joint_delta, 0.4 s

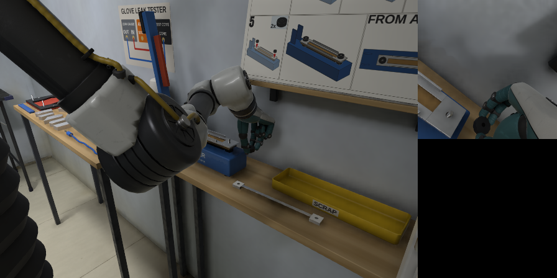R joints 6 35 83 13 -58 38, 460 -524 85, 2 -1 -100, 81 -59 2, 19, tips 15 29 124, 24 64 125, 6 62 124, -10 43 56, -22 42 51. Torso joints 454. Base. Camera -237 -477 424, 91 9 -41, 8 -100 -3

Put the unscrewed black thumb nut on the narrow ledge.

R537459358466583497485t503519494i498488496m500494498r500500500l501499501 B500500500
